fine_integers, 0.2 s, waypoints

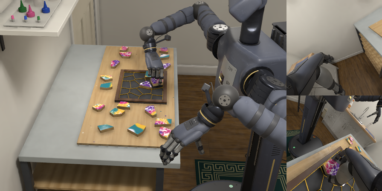R 319 -360 891, 0 0 -100, -16 99 0, 31, tips 15 15 124, 15 77 125, 6 45 63, -10 42 56, -22 42 51. L 422 384 1079, 0 0 -100, -100 0 0, 96, tips 15 12 123, 21 -106 124, 4 -106 125, -13 -107 122, -28 -104 102. Base. Camera 726 1244 1867, -17 -82 -54, -98 20 1
31866,-35989,89087,-2474,31315,36,3099,1491,1490,12425,1529,7692,12511,634,4486,6277,-987,4248,5594,-2201,4192,5085,42157,38437,107930,22211,-22210,-24,9600,1504,1198,12309,2111,-10566,12424,397,-10619,12530,-1255,-10691,12154,-2814,-10436,10223,0,0,0

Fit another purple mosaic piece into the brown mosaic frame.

32026,-35894,88447,-2475,31320,37,1582,1582,2762,12234,1634,6510,12339,634,4488,6267,-997,4267,5580,-2166,4194,5074,42143,38437,107933,22205,-22203,3,9600,1502,1197,12309,2111,-10564,12424,397,-10617,12531,-1256,-10692,12153,-2815,-10435,10223,15,5,-6
